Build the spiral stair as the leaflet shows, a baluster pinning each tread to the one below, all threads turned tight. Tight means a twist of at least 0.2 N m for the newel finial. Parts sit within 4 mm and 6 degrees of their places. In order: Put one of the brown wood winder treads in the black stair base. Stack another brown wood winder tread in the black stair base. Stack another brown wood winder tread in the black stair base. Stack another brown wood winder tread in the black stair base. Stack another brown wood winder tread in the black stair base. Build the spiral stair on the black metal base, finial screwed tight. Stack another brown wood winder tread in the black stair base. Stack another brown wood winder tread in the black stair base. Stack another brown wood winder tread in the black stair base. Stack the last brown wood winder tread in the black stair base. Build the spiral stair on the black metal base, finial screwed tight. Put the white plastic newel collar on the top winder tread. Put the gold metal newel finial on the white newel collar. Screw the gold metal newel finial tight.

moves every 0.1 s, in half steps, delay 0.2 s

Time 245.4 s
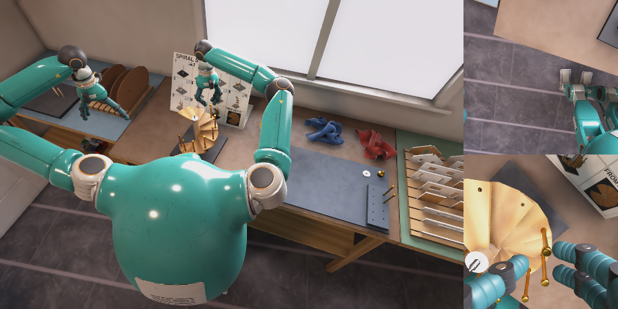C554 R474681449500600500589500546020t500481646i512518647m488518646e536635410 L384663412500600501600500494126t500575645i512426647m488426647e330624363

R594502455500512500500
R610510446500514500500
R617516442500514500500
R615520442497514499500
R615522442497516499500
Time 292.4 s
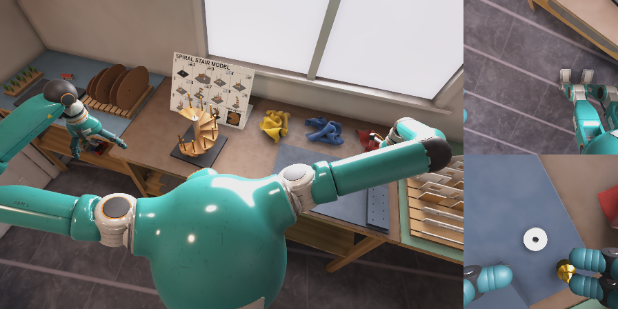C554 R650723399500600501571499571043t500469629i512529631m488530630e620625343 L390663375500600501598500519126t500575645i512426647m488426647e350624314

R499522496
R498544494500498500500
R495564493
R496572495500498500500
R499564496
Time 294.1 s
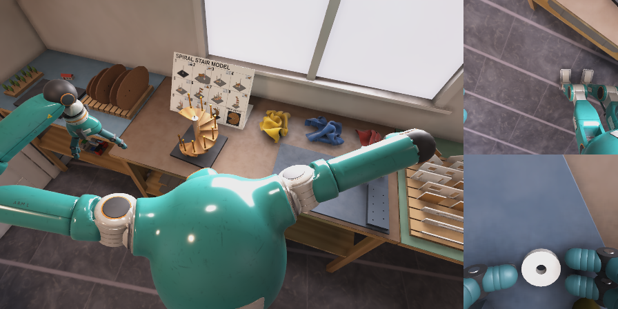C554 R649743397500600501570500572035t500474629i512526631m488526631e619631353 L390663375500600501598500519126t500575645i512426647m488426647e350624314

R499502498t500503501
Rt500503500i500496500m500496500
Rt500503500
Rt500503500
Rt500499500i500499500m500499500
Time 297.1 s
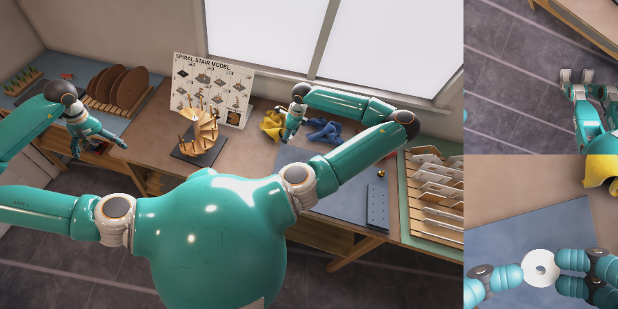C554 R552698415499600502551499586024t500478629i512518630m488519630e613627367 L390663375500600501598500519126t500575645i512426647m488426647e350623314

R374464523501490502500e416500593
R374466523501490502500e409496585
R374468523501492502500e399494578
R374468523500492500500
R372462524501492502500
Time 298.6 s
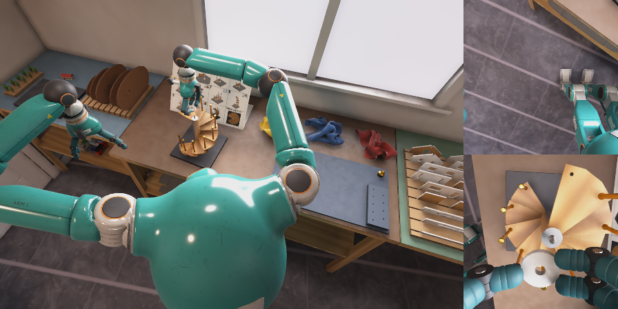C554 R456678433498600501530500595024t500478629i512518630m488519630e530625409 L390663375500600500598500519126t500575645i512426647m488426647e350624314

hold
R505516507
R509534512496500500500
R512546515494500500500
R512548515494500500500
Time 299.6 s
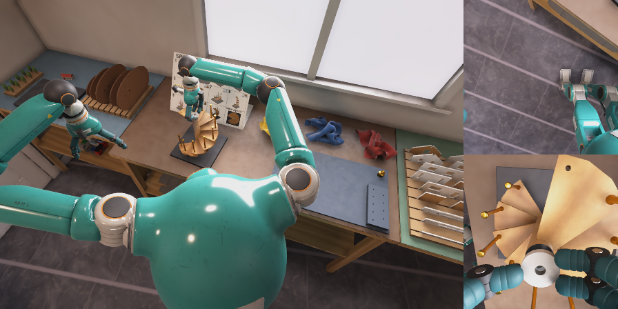C554 R458692437498600497530504595024t500478629i512518630m488519630e529634411 L390663375500600501598500519126t500575645i512426647m488426647e350624314

hold
hold
hold
R501502502t500502499i500499499m500499499
R501504502t500500499i500500501m500500501
Rt500498500i500502500m500502500
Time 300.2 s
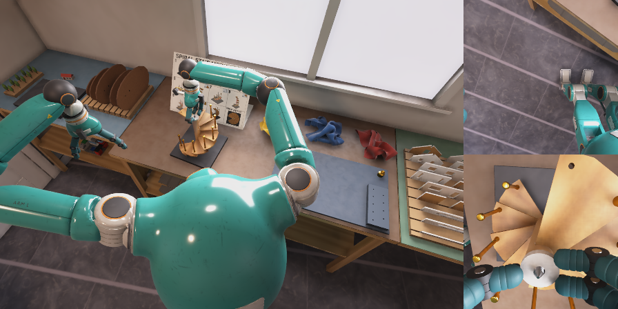C554 R458694437498600497530504595024t500478629i512518630m488518630e529635411 L390663375500600501598500519126t500575645i512426647m488426647e350624314

Rt500497500i500503500m500503500
Rt500496501i500505500m500505500
Rt500492500i500509500m500509500
R499498498t500494500i500509500m500508500
R499480498t500496501m500506500
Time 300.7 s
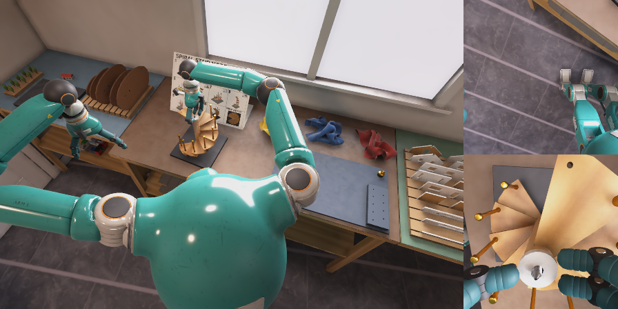C554 R459695437498600497530504595031t500474629i512522631m488522631e529635411 L390663375500600501598500519126t500575645i512426647m488426647e350624314

R499456498t500499500
R499430498
R501414497
R501412497
R501426497
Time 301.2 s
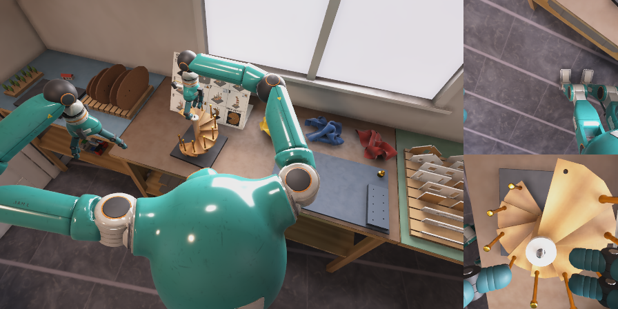C554 R458684437498600497530504595044t500469629i512530631m488529631e529631410 L390663375500600501598500519126t500575645i512426647m488426647e350624314

R499452498
hold
hold
hold
hold
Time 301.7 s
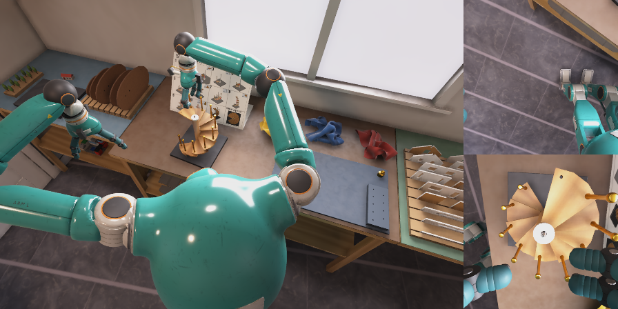C554 R458670437498600497530504595044t500469629i512530631m488529631e527624408 L390663375500600501598500519126t500575645i512426647m488426647e350624314

Rt500497505i500503504m500504504
Rt500489512i500516513m500516513
Rt500470517i500531516m500532516
Rt500464511i500533511m500533511
Rt500474504i500526503m500526503
Rt500485499
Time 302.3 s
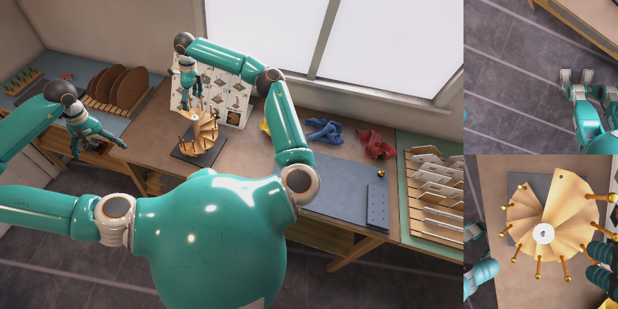C554 R458670437498600497530503595089t500448645i512554646m488554646e527624408 L390663375500600501598500519126t500575645i512426647m488426647e350624314

Rt500493499i500507499m500506499
Rt500496499
R502500499t500501500i500497500m500497500
R524506495500498500500t500512500i500487500m500489500e529494504
R556514489500496500500t500512500m500488500
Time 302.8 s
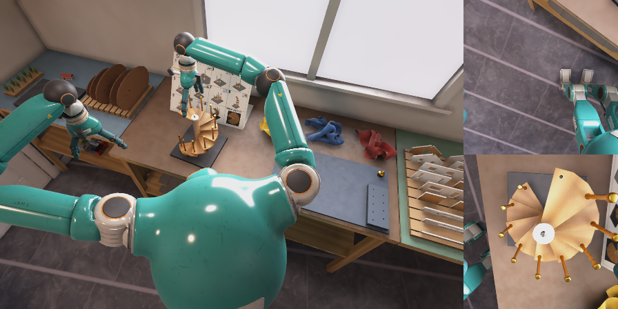C554 R458670437498600497530503595126t500425646i512574646m488573646e527624408 L390663375500600501598500519126t500575645i512426647m488426647e350624314

R589520485500494500500t500510500i500489500m500489500
R610526481500492500500t500507500i500488500m500489500
R622530478500490500500t500506500i500488500m500488500
R625532475500490500500t500505499i500488500m500489500e628510482
R627530474499490498500t500506499i500488500m500489500e623508469
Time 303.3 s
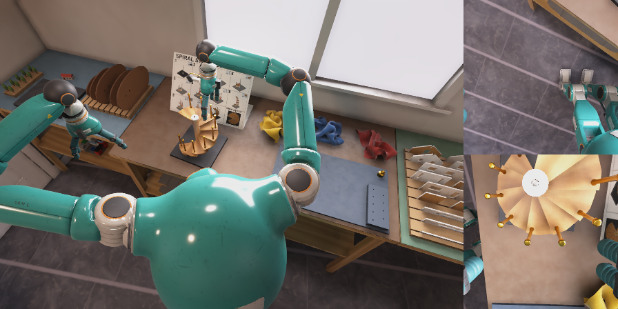C554 R476675434498600498525503597101t500440646i512557647m488557647e547625410 L390663375500600501598500519126t500575645i512426647m488426647e350624314

R625530475499492498500t500507500i500488500m500488500e616510461
R624530477499492498500t500509500i500488500m500488500e612510452
R624534475497490499500t500509500i500488500m500488500e607512443
R624528477500490500500t500509500i500488500m500488500e604506430
R625530475499490498500t500509500i500495500m500494500
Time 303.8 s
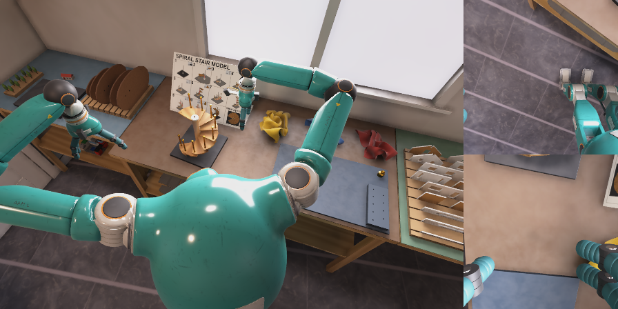C554 R513684426498600498516503599069t500452646i512537647m488538647e581628401 L390663375500600500598500519126t500575645i512426647m488426647e350624314

R625532475499492498500t500511500i500495500m500494500
R624532477499492498500t500512500
R626530477499490498500t500508500i500499500m500499500
R625530475502490499500t500503499i500495499m500495499
R625530475502492499500t500502500i500499500m500499500
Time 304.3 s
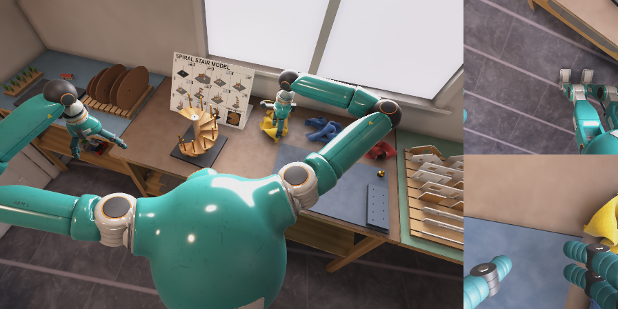C554 R547692419499600498507503600043t500467646i512527647m488527647e606629379 L390663375500600501598500519126t500575645i512426647m488426647e350624314

R624530475499490498500t500502500i500499500m500498500
R624530475499490498500t500506499i500497499m500497499
R625532475501490497500t500501500i500501500m500501500
R627530474502492499500t500501500i500501500m500501500
R625530475500492500500e504484445
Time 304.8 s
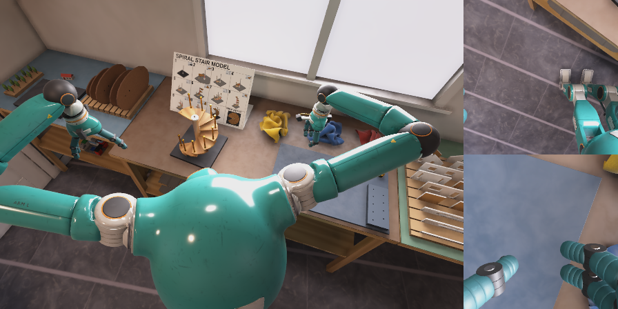C554 R581701413499600498499502600035t500473645i512524646m488524646e617624353 L390663375500600501598500519126t500575645i512426647m488426647e350624314

R624530475499490498500e504492455
R624530475501490497500
R626530477502490499500
R625530475502490499500
R625530475502490499500
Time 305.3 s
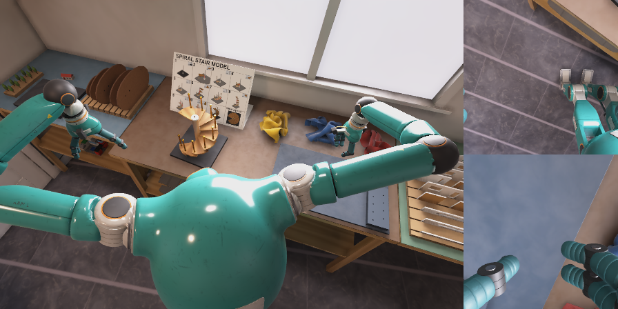C554 R615709406499600499490501600036t500472645i512526646m488525646e619620339 L390663375500600501598500519126t500575645i512426647m488426647e350623314

R624530475501490497500
R624532475499490498500
R620530477500490500500
R606526480502492499500
R584520484501492497500
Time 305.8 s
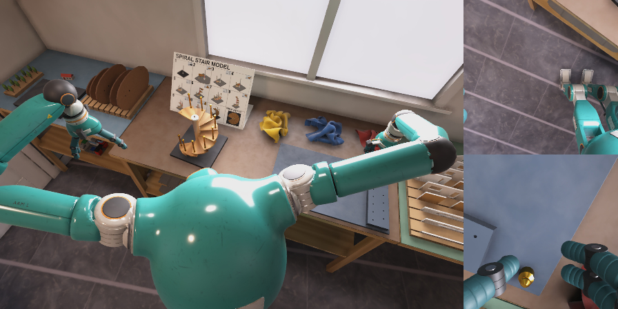C554 R649717399499600499482501598036t500472645i512526646m488525646e619622340 L390663375500600501598500519126t500575645i512426647m488426647e350623314

R550512491
R518504497
hold
hold
hold
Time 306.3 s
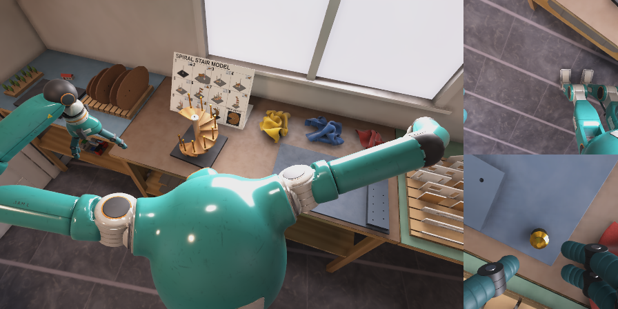C554 R664721396500600499478501597036t500472645i512526646m488525646e620627348 L390663375500600501598500519126t500575645i512426647m488426647e350623314

hold
R498500501
hold
R498500501
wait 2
R504522499
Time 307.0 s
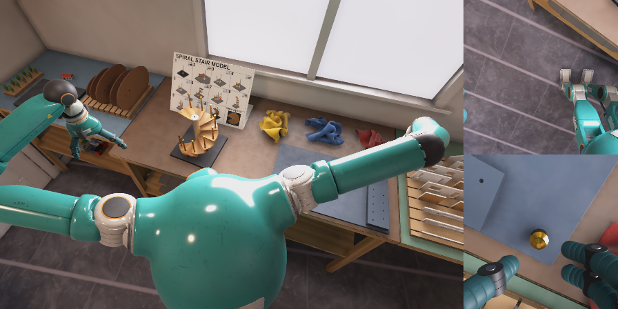C554 R664721396500600499478501597036t500472645i512526646m488525646e620627348 L390663375500600501598500519126t500575645i512426647m488426647e350623314

R506544498502502499500
R506562498
R506568498
R504562499
R502546499
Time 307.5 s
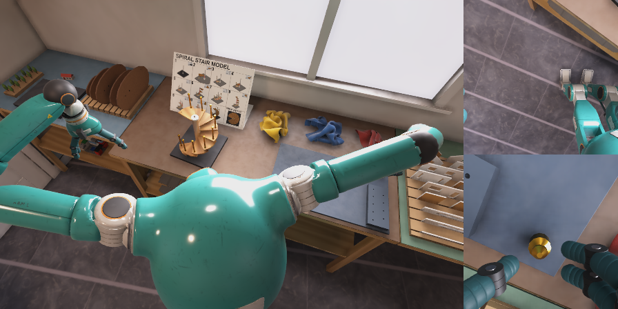C554 R665729396500600500479500598036t500472645i512526646m488525646e620630351 L390663375500600501598500519126t500575645i512426647m488426647e350624314

R500524500
hold
hold
hold
R502498499t500508500i500492500m500492500
Rt500511500i500489500m500489500
